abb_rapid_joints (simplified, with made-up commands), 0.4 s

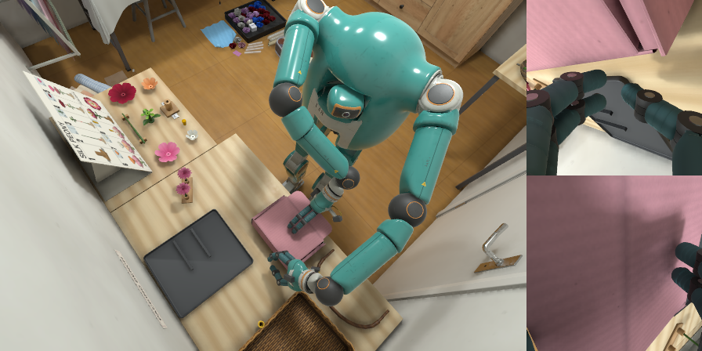R joints 103 -3 -103 77 60 -77 123, 442 147 61, 58 -11 -80, 79 -15 59, 94, tips 0 -53 145, 12 58 146, -12 58 146. L joints 72 38 -63 37 122 -70 -133, 614 164 65, 5 -66 -75, 68 57 -47, 12, tips 0 15 146, 12 -14 147, -12 -14 146. Torso joints 483. Base. Camera 796 190 1050, -36 -24 -90, -66 75 7
T_ROB_R: MoveAbsJ [102.7,-2.6,-102.7,77.1,60.5,-76.9,122.8], v10, fine, tool0;
T_ROB_R: g_MoveTo 93.7;
T_ROB_R: Set_thumb [0.0,-52.7,145.3];
T_ROB_R: Set_index [11.5,58.2,146.3];
T_ROB_R: Set_middle [-11.5,58.1,146.2];
T_ROB_L: MoveAbsJ [71.7,37.8,-62.6,36.8,121.6,-69.9,-132.8], v10, fine, tool0;
T_ROB_L: g_MoveTo 11.9;
T_ROB_L: Set_thumb [0.0,14.7,145.5];
T_ROB_L: Set_index [11.5,-14.4,146.6];
T_ROB_L: Set_middle [-11.5,-14.1,146.5];
Set_torso [483.4];
Set_base [0.0,0.0,0.0];

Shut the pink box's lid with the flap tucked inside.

T_ROB_R: MoveAbsJ [102.5,4.1,-93.1,73.0,74.1,-75.2,105.5], v100, fine, tool0;
T_ROB_R: g_MoveTo 84.8;
T_ROB_R: Set_thumb [0.0,-49.7,146.3];
T_ROB_R: Set_index [11.5,52.2,147.3];
T_ROB_R: Set_middle [-11.5,52.1,147.2];
T_ROB_L: MoveAbsJ [71.7,37.8,-62.6,36.7,121.6,-69.9,-132.8], v10, fine, tool0;
T_ROB_L: g_MoveTo 11.8;
T_ROB_L: Set_thumb [0.0,15.0,145.6];
T_ROB_L: Set_index [11.5,-14.0,145.8];
T_ROB_L: Set_middle [-11.5,-14.0,146.5];
Set_base [0.0,-0.1,0.0];
